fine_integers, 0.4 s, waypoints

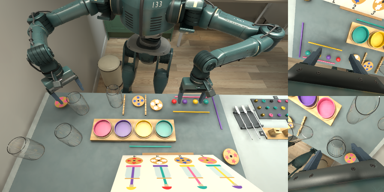R 499 -238 171, 9 15 -98, 85 -52 0, 94. L 392 292 164, 17 5 -98, 26 -97 0, 88. Base. Camera 770 156 726, -52 -11 -84, -24 97 2
49949,-23800,17075,-26547,-14864,-2352,9444,39244,29185,16436,-30782,-4047,-2728,8765,0,0,0

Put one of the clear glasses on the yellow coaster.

49939,-23647,14037,-26556,-14855,-2336,8944,39233,29156,16428,-30783,-4043,-2727,8765,0,2,-3
